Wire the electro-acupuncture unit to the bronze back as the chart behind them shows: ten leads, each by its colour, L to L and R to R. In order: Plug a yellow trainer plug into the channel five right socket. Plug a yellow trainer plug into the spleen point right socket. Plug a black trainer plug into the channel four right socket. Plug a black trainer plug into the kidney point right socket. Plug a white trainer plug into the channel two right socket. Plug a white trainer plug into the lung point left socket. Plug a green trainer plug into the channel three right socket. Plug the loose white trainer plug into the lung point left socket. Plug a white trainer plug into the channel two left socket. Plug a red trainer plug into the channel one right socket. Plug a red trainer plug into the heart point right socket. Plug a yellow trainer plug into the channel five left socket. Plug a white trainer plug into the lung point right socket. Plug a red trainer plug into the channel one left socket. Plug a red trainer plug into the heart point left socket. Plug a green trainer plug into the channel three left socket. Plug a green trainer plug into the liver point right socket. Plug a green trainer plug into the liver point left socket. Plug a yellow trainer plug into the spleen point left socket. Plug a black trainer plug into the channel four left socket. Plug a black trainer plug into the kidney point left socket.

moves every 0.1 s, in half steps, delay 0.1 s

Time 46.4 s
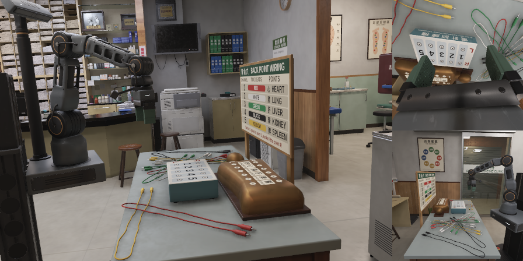C510 R454535524501600500456500590094e379460556

hold
R500494500
R500480500e500482500
R500464500e500464500
R500454500e500456500
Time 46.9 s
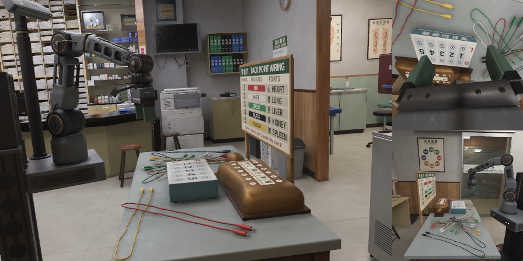C510 R454532524501600500456500590094e379459556

R500452500e498458501
R500454500e498458501
R500458500e500458500
R500468500e503458498
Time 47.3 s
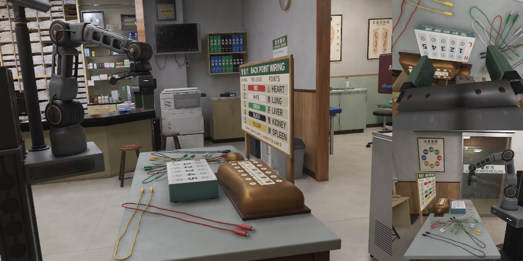C510 R454521524501600500456500590094e379450556

R500484500e504472499
hold
hold
hold
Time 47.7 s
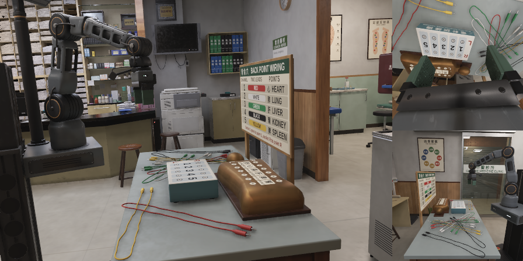C510 R454519524501600500456500590094e380444556

hold
hold
B500500493
B501500477
B502500459
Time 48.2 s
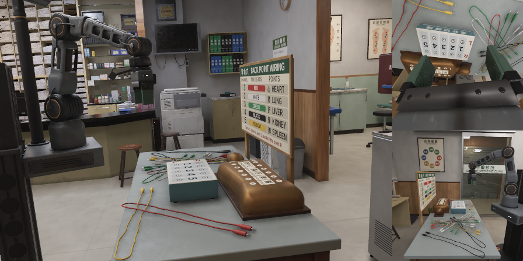C510 R454518524501600500457500590094e379444556

R500500497 B502500445
B502500437
B503500435
B503500441
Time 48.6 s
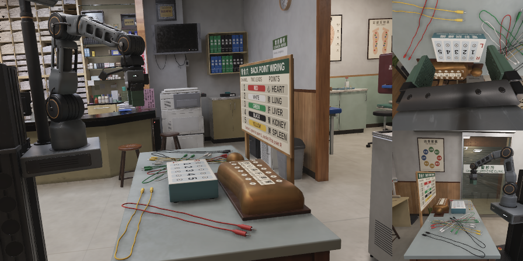C510 R448518508501600500471500596094e380444552

B502500452
B501500468
B501500485
R502500503 B508500497
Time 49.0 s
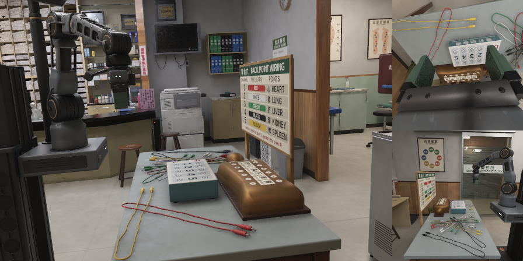C510 R441518495501600500486500599094e380444548

B523500499
B538500497
B547500495
B549500495
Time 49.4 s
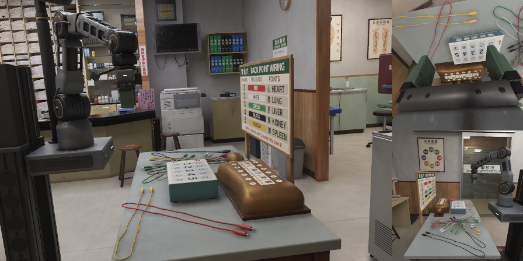C510 R449518496501600500487500599094e389444549

B544500494
B533500495
B517500498
hold
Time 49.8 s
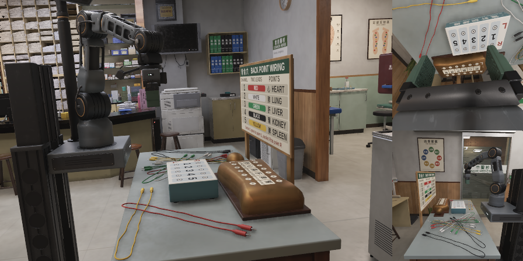C510 R468519497500600500488500599094e407444551

hold
hold
hold
hold
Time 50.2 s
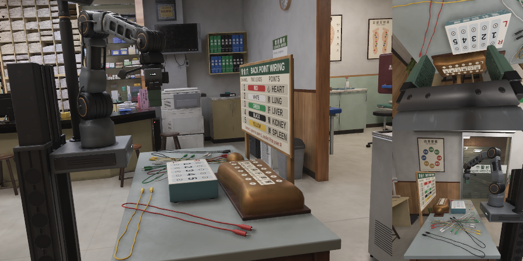C510 R468518497501600500488500599094e408444551

hold
hold
R500504503503508500460
R497508505508520501460
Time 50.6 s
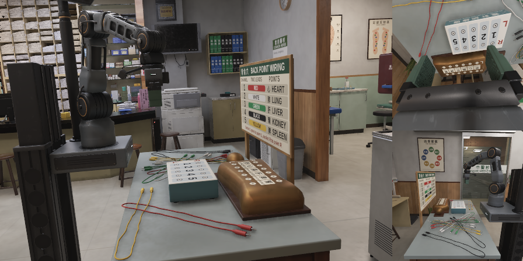C510 R468518497501600500488500599094e408444551

R493522511517532505460
R488536514522540508500
R485550520526548513460
R483558524529552518466
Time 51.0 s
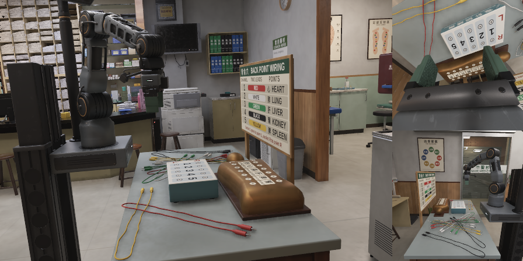C510 R467523499499599511510489599079e410445549

R481564525530552522500
R481568525531550524500
R483570526532548528500
R484572525532548531500
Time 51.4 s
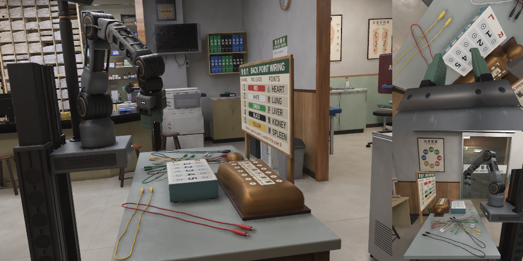C510 R463537504493593535549473583045e417448540

R485576522530546532500
R485578522532544534500
R485582522531542536500
R486588521531540539500
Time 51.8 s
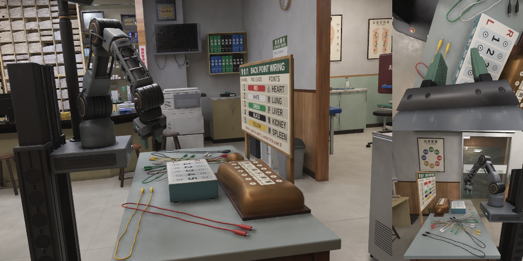C510 R460554509488579560581472552045e425457527

R488594520531538539500
R490596516529534536500
R493586511522526528500
R498568507516518520500
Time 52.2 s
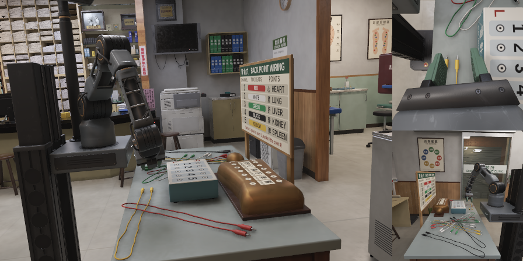C510 R457574513488559580597490522045e434475511

R498546504508512514500
R498528501503506508500
R500512500
hold
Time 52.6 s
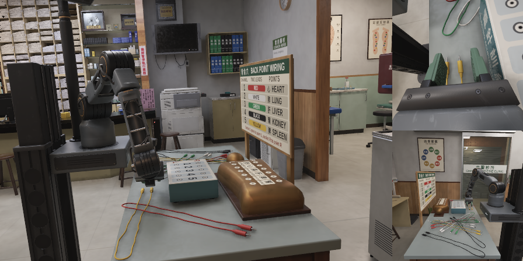C510 R456585514490550586599500512045e437487505

hold
R500500500500500500479
R500500500
hold
hold
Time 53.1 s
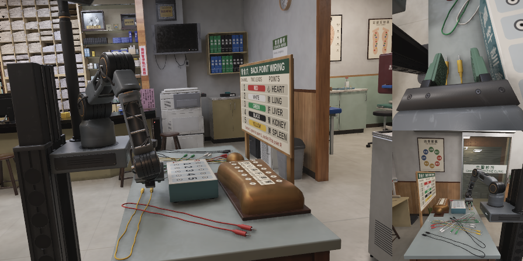C510 R456586514490550586599500511045e437487505

hold
hold
hold
R502510496
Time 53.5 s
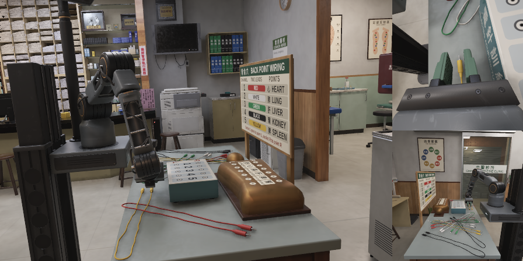C510 R456586514490550586599500511024e437487505

R502522493
R501526494
R500524497
R500524500
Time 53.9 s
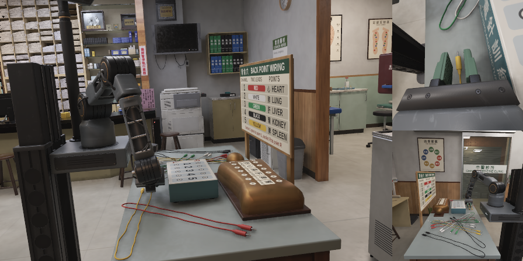C510 R457590513490550586599500511024e438490503

R500522500
R500514500
hold
hold
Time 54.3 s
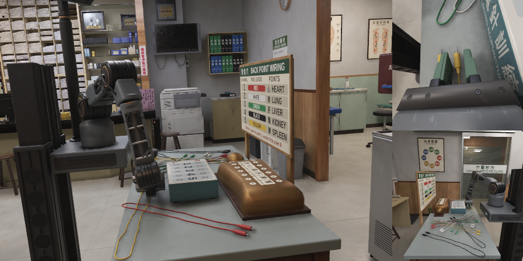C510 R457594513490550586599500511024e439494502

R501504502
R501508502
R500508500
hold
hold
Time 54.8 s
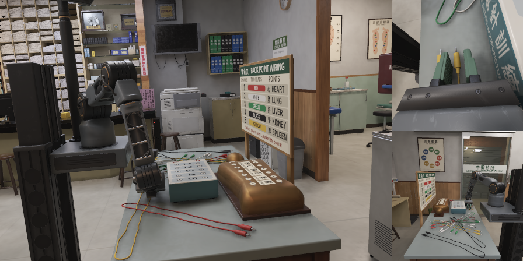C510 R457594513490550586599500511024e439494502

R500502503
R500500503
hold
R500502503
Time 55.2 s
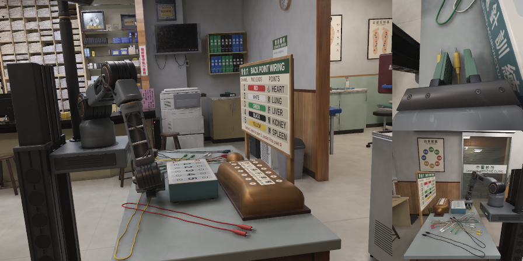C510 R457594513490550586599500511024e439494502

R498504501
R498504501500498500476
hold
hold
hold
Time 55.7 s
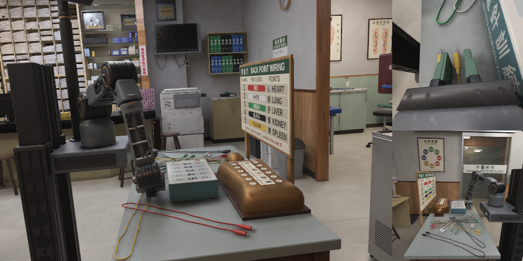C510 R457594513490550586599500512023e439494502

hold
hold
hold
hold
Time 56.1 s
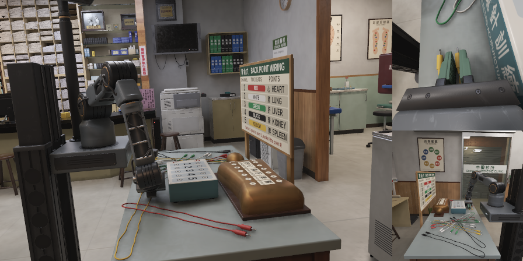C510 R457594513490550586599500512011e439494502

hold
hold
R498484501
R498460501498500497500
R506434498491498482500
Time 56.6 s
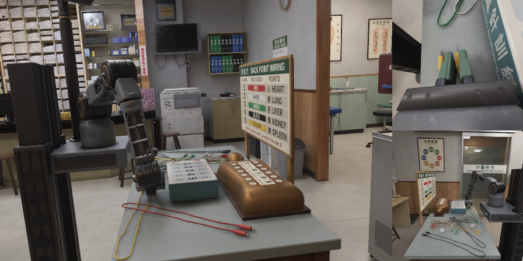C510 R457591514490550586599500512011e439493503

R515418493483496465500
R526416487474492451500
R535422483469486445500
R542434482464482445500
